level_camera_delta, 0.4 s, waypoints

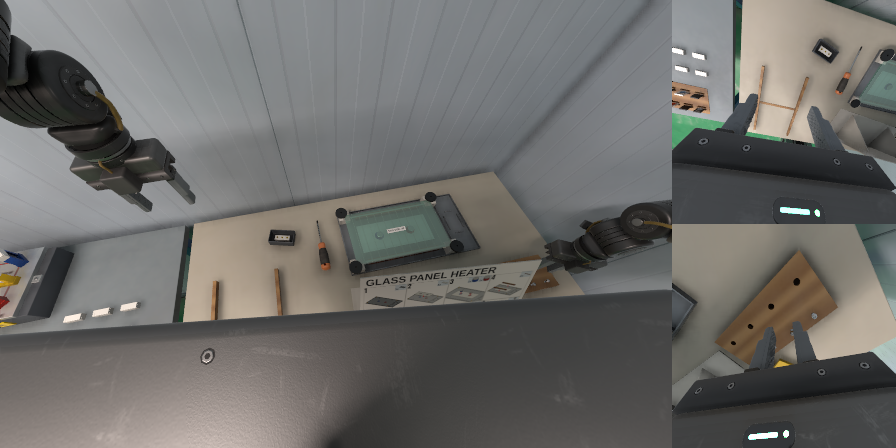R 645 665 227, 0 100 0, 95 0 -30, 25. L -325 353 253, 0 100 0, 98 0 22, 70. Base. Camera 1601, 0 87 49, 100 0 0

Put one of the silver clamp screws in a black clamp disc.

R542521476500502500500 L499500500501500499500 B500500500
